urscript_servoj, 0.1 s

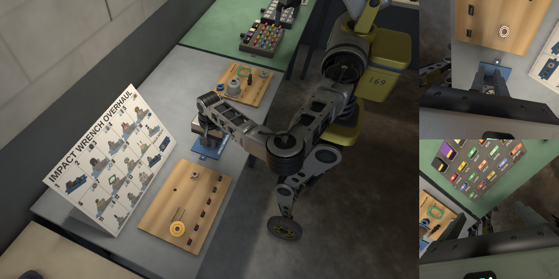R joints 106 93 -103 115 -89 93 -128, 329 -431 189, 0 0 -100, -50 -87 0, 110. L joints 85 79 -97 109 -95 79 -58, 379 380 112, 0 0 -100, 100 1 0, 20. Torso joints 482. Base. Camera 131 927 911, 25 -56 -79, -91 -41 0
servoj([1.8477, 1.6242, -1.7947, 2.0056, -1.5607, 1.6209, -2.2341]) # right
rq_move(0) # right
servoj([1.4862, 1.3745, -1.6943, 1.9110, -1.6558, 1.3800, -1.0190]) # left
rq_move(207) # left
set_torso([0.482])
set_base([0.000, 0.000, 0.0000])

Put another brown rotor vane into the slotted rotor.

servoj([1.4699, 1.4956, -1.6823, 1.8921, -1.6440, 1.3749, -1.1598]) # left
rq_move(209) # left
set_base([0.000, 0.000, 0.0001])
